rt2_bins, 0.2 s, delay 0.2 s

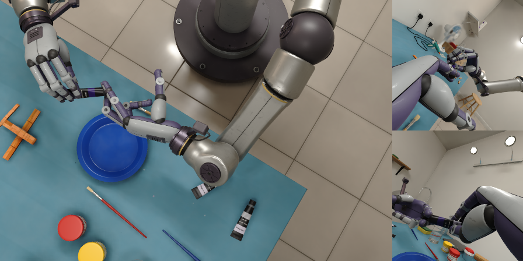R 704 15 928, 36 78 -50, 35 39 85, 3, tips 17 40 136, 23 60 139, 5 58 138, -12 57 132. L 613 95 909, -57 -82 -12, -82 58 -6, 96, tips 17 6 137, 28 -108 139, 5 -106 137, -11 -31 88. Camera 716 344 1683, -13 -10 -99, -61 79 0

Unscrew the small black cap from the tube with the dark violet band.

0 128 128 128 128 128 128 255 128 128 128 128 128 128 128 128 128 128 128 128 128 128 128 128 128 128 23 128 128 128 128 128 128 128 128 128 128 128 128
